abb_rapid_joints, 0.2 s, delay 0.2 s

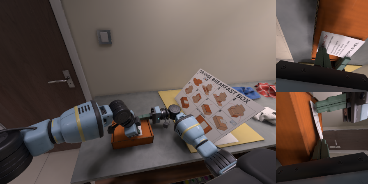R joints 45 24 -12 71 109 -75 -3, 557 -178 908, 22 97 -13, -12 15 98, 0. L joints 98 3 -94 80 81 -61 -23, 474 -137 909, 7 -39 -92, 98 -17 14, 0. Torso joints 464. Base. Head -19 35. Camera 160 -29 1399, 77 -27 -58, -33 -94 0
T_ROB_R: MoveAbsJ [45.1,24.3,-12.5,71.4,108.6,-74.7,-2.8], vmax, fine, tool0;
T_ROB_R: g_MoveTo 0.4;
T_ROB_L: MoveAbsJ [98.1,2.6,-93.5,80.2,80.6,-61.0,-23.0], vmax, fine, tool0;
T_ROB_L: g_MoveTo 0.0;
Set_torso [464.1];
Set_base [0.0,0.0,0.0];
Set_head [-19.1,35.2];

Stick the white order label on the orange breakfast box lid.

T_ROB_R: MoveAbsJ [45.2,24.3,-12.5,71.2,108.6,-74.7,-2.8], vmax, fine, tool0;
T_ROB_R: g_MoveTo 4.3;
T_ROB_L: MoveAbsJ [97.0,2.5,-94.0,79.5,79.8,-60.2,-23.4], vmax, fine, tool0;
T_ROB_L: g_MoveTo 4.9;
Set_base [-0.1,-0.1,0.0];
